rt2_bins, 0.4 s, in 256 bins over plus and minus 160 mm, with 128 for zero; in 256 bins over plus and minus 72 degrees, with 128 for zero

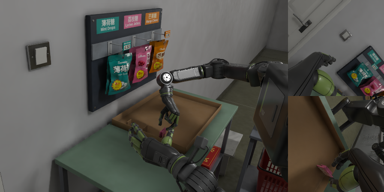R 440 -260 78, 35 36 -87, -90 37 -21, 28, tips 15 25 124, 24 68 126, 6 69 125, -10 40 66, -21 39 59. L 458 129 289, 23 -97 2, -97 -23 -10, 96, tips 15 12 123, 21 -106 124, 4 -106 125, -13 -107 122, -28 -104 102. Base. Camera 395 786 699, 13 -90 -41, -98 -17 6

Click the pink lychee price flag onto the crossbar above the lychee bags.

0 127 128 105 128 128 129 180 128 128 128 128 128 128 128 128 128 128 128 128 128 128 128 128 128 128 128 128 128 0 128 128 128 128 128 128 128 128 128 128 128 128 128 128 128 128 128 128
